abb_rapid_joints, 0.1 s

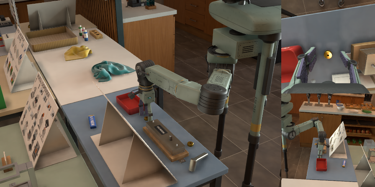R joints -60 97 83 132 80 91 -73, 579 -38 819, 1 0 -100, -2 100 0, 72. Torso joints 589. Base. Camera 951 1171 1621, -24 -85 -47, -95 29 -4
MoveAbsJ [-60.3,97.0,83.0,131.8,80.5,90.6,-73.4], vmax, fine, tool0;
g_MoveTo 72.4;
Set_torso [588.6];
Set_base [0.0,0.0,0.0];

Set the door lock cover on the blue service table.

g_MoveTo 74.3;
